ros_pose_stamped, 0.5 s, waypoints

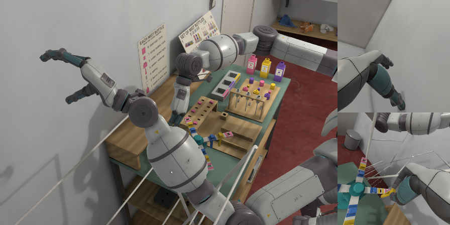R 714 308 314, 23 7 -97, -31 95 0, 3, tips 21 45 152, 23 81 154, 9 55 79. L 866 667 702, 91 37 -18, -20 0 -98, 119, tips 21 14 152, 30 -130 154, 6 -130 154. Camera 232 1080 1158, 42 -63 -65, -85 -53 -4
right_pose: {position: {x: 0.7145, y: 0.3085, z: 0.3139}, orientation: {x: -0.155, y: 0.980, z: 0.017, w: 0.120}}
right_gripper: {position: 0.0030}
right_thumb: {thumb_x: 0.0207, thumb_y: 0.0451, thumb_z: 0.1522}
right_index: {index_x: 0.0231, index_y: 0.0815, index_z: 0.1542}
right_middle: {middle_x: 0.0090, middle_y: 0.0554, middle_z: 0.0788}
left_pose: {position: {x: 0.8658, y: 0.6671, z: 0.7019}, orientation: {x: -0.623, y: 0.451, z: -0.336, w: 0.544}}
left_gripper: {position: 0.1190}
left_thumb: {thumb_x: 0.0214, thumb_y: 0.0135, thumb_z: 0.1519}
left_index: {index_x: 0.0299, index_y: -0.1296, index_z: 0.1536}
left_middle: {middle_x: 0.0058, middle_y: -0.1302, middle_z: 0.1545}

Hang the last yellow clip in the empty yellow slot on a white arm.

right_pose: {position: {x: 0.7019, y: 0.3426, z: 0.3021}, orientation: {x: -0.374, y: 0.919, z: 0.045, w: 0.113}}
right_gripper: {position: 0.0000}
right_thumb: {thumb_x: 0.0216, thumb_y: 0.0534, thumb_z: 0.1496}
right_index: {index_x: 0.0241, index_y: 0.0742, index_z: 0.1524}
right_middle: {middle_x: 0.0090, middle_y: 0.0557, middle_z: 0.0792}
left_pose: {position: {x: 0.8655, y: 0.6671, z: 0.7017}, orientation: {x: -0.623, y: 0.451, z: -0.337, w: 0.544}}
left_index: {index_x: 0.0300, index_y: -0.1296, index_z: 0.1536}
left_middle: {middle_x: 0.0058, middle_y: -0.1301, middle_z: 0.1545}
